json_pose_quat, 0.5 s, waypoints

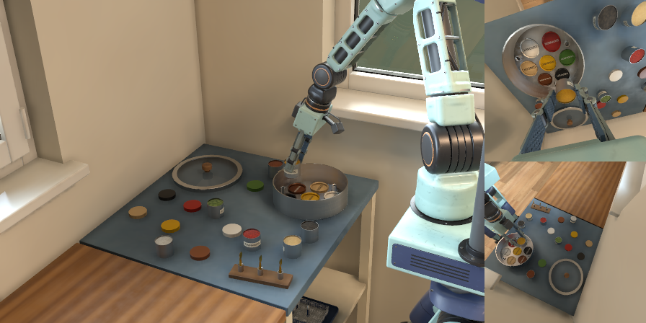R 480 -156 144, 34 2 -94, -4 100 0, 45. Base. Camera -254 1245 990, 48 -74 -47, -85 -52 -5
{"arm": {"position": [0.480, -0.156, 0.144], "rotation": [0.173, -0.020, 0.985, 0.006], "gripper": 0.045}, "base": [0.000, 0.000, 0.000]}

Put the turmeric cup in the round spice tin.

{"arm": {"position": [0.445, -0.194, 0.085], "rotation": [0.172, -0.019, 0.985, 0.006], "gripper": 0.039}}
